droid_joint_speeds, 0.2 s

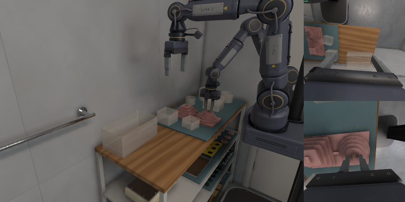R joints -43 50 -14 106 -10 36 -48, 390 17 96, 0 0 -100, -100 0 0, 28. L joints 11 7 -2 80 -19 89 -14, 405 399 386, 0 0 -100, 0 100 0, 110. Torso joints 576. Base. Camera -11 1080 534, 59 -73 -34, -78 -63 0

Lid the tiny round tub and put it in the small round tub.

[0.01, 0.04, 0.00, 0.01, 0.00, -0.05, 0.00, 0.75, 0.00, 0.00, 0.00, 0.00, 0.00, 0.00, 0.00, 0.00, 0.000, 0.000, 0.000, 0.00]
